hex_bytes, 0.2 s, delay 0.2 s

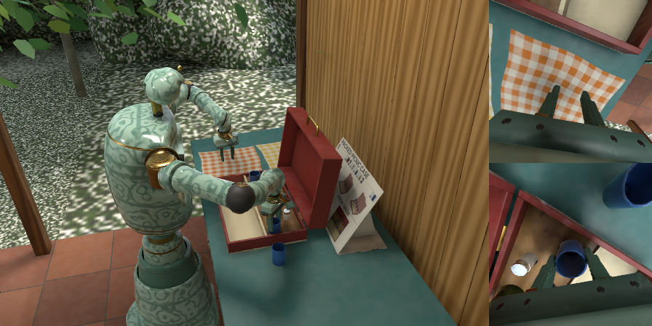R 51 1087 1327, 1 100 1, -57 1 -82, 51. L -148 1064 1817, 1 100 1, -95 1 -30, 39. Base. Camera 1155, -3 52 86, 100 6 0

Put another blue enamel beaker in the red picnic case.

800800800800800800587800800800800800800A48800800800
